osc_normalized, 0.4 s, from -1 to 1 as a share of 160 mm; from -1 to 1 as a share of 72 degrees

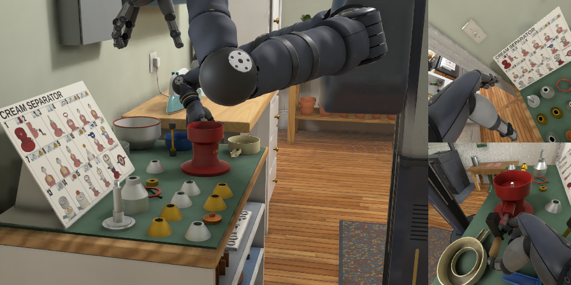R 459 -327 72, -67 -2 -74, 4 100 -7, 30, tips 15 15 124, 15 75 125, 6 45 63, -10 43 56, -22 42 51. L 486 272 420, 0 1 -100, -100 0 0, 96, tips 15 12 123, 21 -106 124, 4 -106 125, -13 -107 122, -28 -104 102. Base. Camera 156 1319 517, 18 -95 -27, -98 -19 0

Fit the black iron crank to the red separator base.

[0.020, 0.062, -0.223, 0.041, -0.022, -0.011, 0.69, 0.000, 0.000, 0.000, 0.000, 0.000, 0.000, 0.000, 0.000, 0.000, 0.000, 0.000, 0.000, 0.000, 0.000, 0.000, -0.001, -0.002, 0.001, 0.000, 0.000, 0.000, -1.00, 0.000, 0.000, 0.000, 0.000, 0.000, 0.000, 0.000, 0.000, 0.000, 0.000, 0.000, 0.000, 0.000, 0.000, 0.000, 0.000, 0.000, 0.000]
